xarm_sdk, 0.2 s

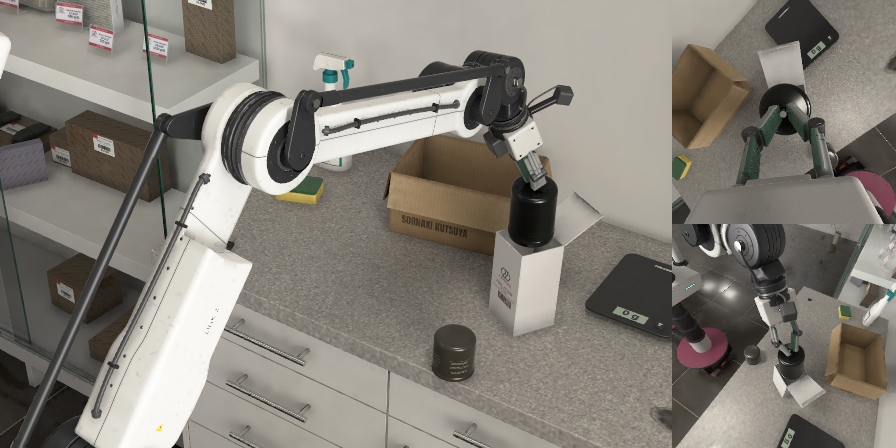R 924 -113 306, 45 -15 -88, -51 -85 -12, 10. Camera -578 -754 1247, 69 48 -54, 57 -82 0
arm.set_servo_cartesian([923.7, -112.9, 306.4, -172.3, -27.5, -34.4])
arm.set_gripper_position(66)

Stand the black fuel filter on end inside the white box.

arm.set_servo_cartesian([922.7, -113.0, 302.4, -172.0, -27.9, -34.6])
arm.set_gripper_position(3)
